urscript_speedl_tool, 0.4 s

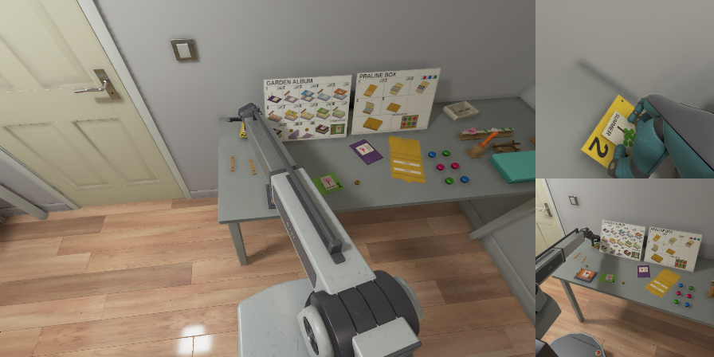R -88 847 885, -1 100 0, 5 0 100, 19, tips 17 21 106, 16 78 105, 7 32 72, -8 28 65, -17 31 57. Base. Camera 864, 0 82 57, 100 0 0

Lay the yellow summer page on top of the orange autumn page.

speedl(in_tool([-0.001, 0.000, -0.023, 0.00, 0.00, 0.00]), a=5)
rq_move(243)
set_thumb([0.000, 0.000, 0.000])
set_index([0.000, 0.000, 0.000])
set_middle([0.000, 0.000, 0.000])
set_ring([0.000, 0.000, 0.000])
set_little([0.000, 0.000, 0.000])
set_base([0.000, 0.000, 0.000])
